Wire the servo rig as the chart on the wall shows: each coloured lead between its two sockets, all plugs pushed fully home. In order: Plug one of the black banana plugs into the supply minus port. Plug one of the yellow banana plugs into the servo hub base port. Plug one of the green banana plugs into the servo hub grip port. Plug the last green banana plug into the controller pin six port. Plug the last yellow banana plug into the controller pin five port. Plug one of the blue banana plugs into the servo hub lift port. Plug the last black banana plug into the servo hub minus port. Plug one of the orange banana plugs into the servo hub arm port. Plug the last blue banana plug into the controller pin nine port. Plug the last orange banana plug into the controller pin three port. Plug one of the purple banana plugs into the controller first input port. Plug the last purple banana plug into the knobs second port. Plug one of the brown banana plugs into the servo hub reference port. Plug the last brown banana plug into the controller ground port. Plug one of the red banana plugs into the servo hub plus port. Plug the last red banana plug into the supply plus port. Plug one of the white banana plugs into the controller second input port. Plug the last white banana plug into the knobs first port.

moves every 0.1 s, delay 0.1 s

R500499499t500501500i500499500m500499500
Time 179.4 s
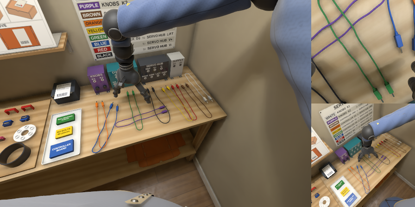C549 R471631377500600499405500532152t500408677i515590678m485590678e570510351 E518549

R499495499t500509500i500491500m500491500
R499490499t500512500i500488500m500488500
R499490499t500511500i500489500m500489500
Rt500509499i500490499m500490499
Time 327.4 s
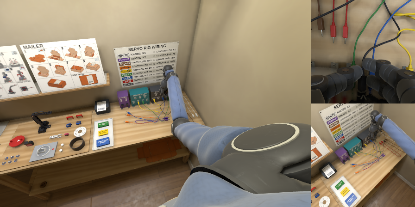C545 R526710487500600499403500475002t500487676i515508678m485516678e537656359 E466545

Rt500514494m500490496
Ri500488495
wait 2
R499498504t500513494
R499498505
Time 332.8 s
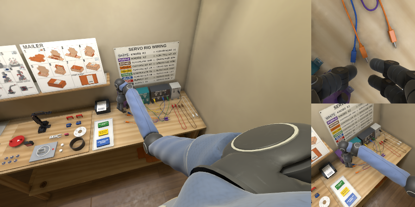C545 R438715448500600500447500415019t500479677i515520678m485520678e501662338 E466545

R498502496500486500500
R498502496500486500500
R498503495500486500500
R498503495500486500500
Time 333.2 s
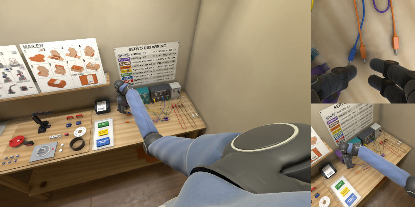C545 R438717447500600500467500406019t500479677i515520678m485520678e501662337 E466545

R498503496500486500500
R498504496500487500500
R499508496500490500500
R500515497500494500500
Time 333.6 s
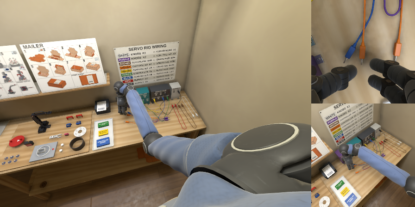C545 R437720446500600500487500401019t500479677i515520678m485520678e501662338 E466545

R500520499
R502518499
R505513500
R509506499
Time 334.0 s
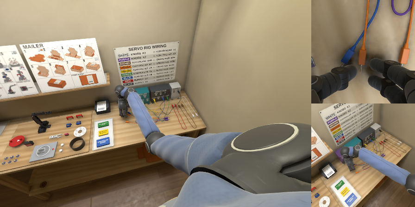C545 R437728446500600500490500400019t500479677i515520678m485520678e504662339 E466545

R511501498
R510501497e506504497
R508502498
R505502498
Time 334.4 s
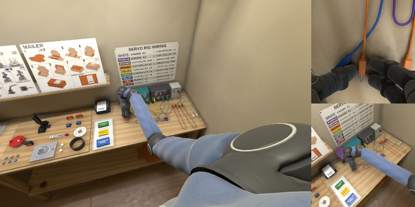C545 R442730446499600500490500400018t500479677i515519678m485519678e507665338 E466545

hold
R501502498m500501500
Rt500505500i500495500m500495500
hold
Rt500505500m500495500
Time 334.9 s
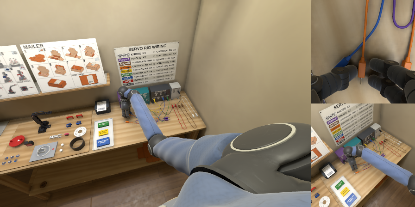C545 R442730446500600500490500400017t500480677i515519678m485519678e507665337 E466545

Rt500505500i500495500m500494500
Rt500501500i500495500m500494500
Rt500502499i500499499m500499499
Rt500505497i500498498m500497498
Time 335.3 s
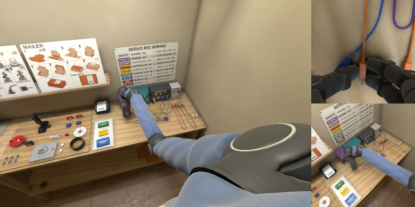C545 R442730446500600501490501400009t500483677i515514679m485514679e507665337 E466545

Rt500509497i500496498m500496498
Rt500510497i500495498m500494498
hold
Rt500508497
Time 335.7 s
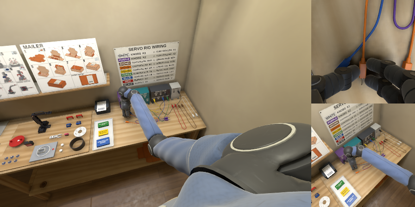C545 R443730446500600501490501400007t500484676i515514678m485514678e507665337 E466545

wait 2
R500500497t500504499i500497499m500497499
R500499497t500500501i500499500m500500501
R499498498t500498500i500502500m500502500
Rt500497500i500503500m500503500
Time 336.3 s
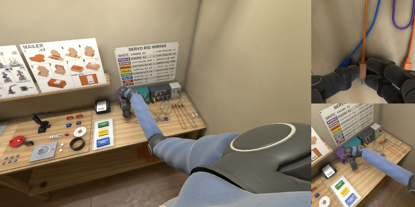C545 R443730446500600500490500400008t500484677i515514678m485514678e507665337 E466545

R501498499500498500500t500496499i500504499m500504499
R502497500500497500500i500503500
R502500500500498500500
R501502499500498500500m500502500
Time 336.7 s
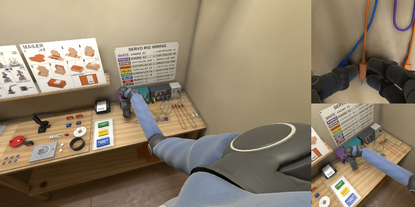C545 R443730446500600500492500400015t500480676i515518677m485518678e507665337 E466545

R500502498
Rt500504501i500496501m500496501
Rt500503501
Rt500504500
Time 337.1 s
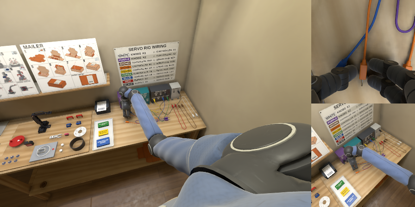C545 R443730446500600500494500400016t500480676i515518678m485518678e507665338 E466545

Rt500505500i500495500m500494500
Rt500506500i500494500m500494500
Rt500500499i500498500m500497500
Rt500503498i500497498m500497498
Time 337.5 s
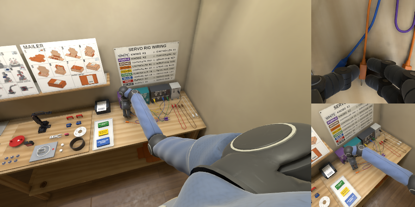C545 R443730446500600500494500400009t500483677i515515679m485514679e507665338 E466545

Rt500506497i500495497m500495497
Rt500509496i500494497m500494497
Rt500508497
hold
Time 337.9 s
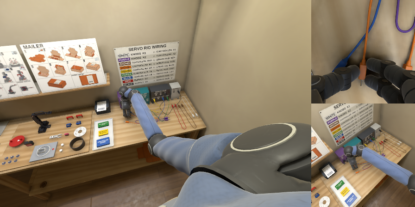C545 R443730446500600500494500400008t500484676i515514678m485513678e507665338 E466545

hold
R501491498500501500500t500512495i500491497m500491497
R503482498500503500500t500517493i500487495m500487495
R506479500500507500500
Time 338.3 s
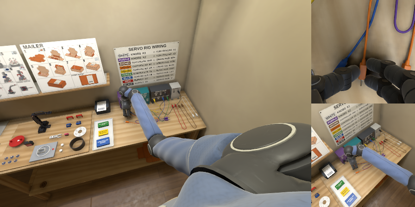C545 R444728446500600500493500400007t500484676i515514678m485513678e507665337 E466545

R510482501500512500500
R512482502500515499500i500486495
R513483502500516499500
R513483502500516500500
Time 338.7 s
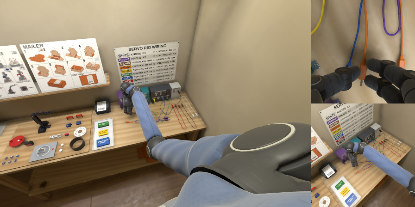C545 R448720447500600500474500403006t500485676i515514678m485513678e505666335 E466545

R513484502500516500500
R514484503500516499500
R519486505500516499500
R529490510501516499500
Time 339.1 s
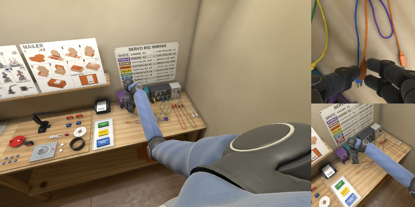C545 R455714449500600500451500413006t500485676i515514678m485513678e506667333 E466545

R539495514501516499500
R545497518501517498500
R547498519501517498500
R548498519501516498500
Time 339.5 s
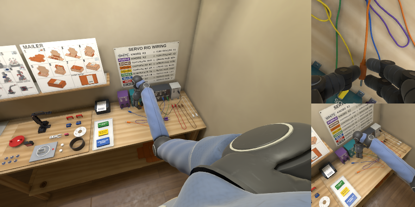C545 R472712456502600501430502428006t500485676i515514678m485513678e513668336 E466545

R547498518501516498500
R547497519501517498500
R547497519502517498500
R547498519502516499500
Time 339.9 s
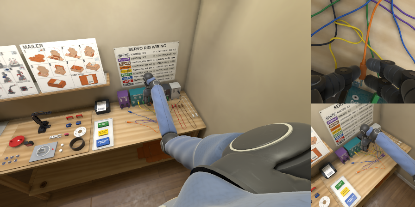C545 R494712465504600502414505449006t500485676i515514678m485513678e524667341 E466545

R545500520501516499500
R532507521501512498500
R516515521501507499500
R505518518
